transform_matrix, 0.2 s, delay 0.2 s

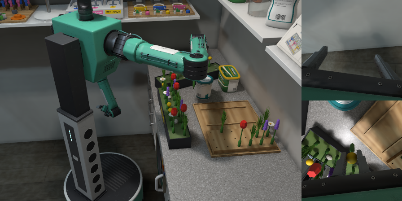R 385 -476 1132, -2 0 -100, 11 -99 0, 24. L 330 286 586, 24 86 -44, 59 -49 -64, 110. Base. Camera -894 -1175 1939, 65 52 -56, 62 -79 -2
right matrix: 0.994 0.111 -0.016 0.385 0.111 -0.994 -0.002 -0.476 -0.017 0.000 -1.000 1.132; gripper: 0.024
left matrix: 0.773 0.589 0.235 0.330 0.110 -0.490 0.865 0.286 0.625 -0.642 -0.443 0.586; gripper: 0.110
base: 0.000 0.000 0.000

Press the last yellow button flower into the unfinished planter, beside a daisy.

right matrix: 0.996 0.085 -0.010 0.454 0.085 -0.996 0.000 -0.403 -0.010 -0.001 -1.000 1.149; gripper: 0.000
left matrix: 0.772 0.590 0.236 0.330 0.110 -0.490 0.865 0.286 0.625 -0.642 -0.443 0.586
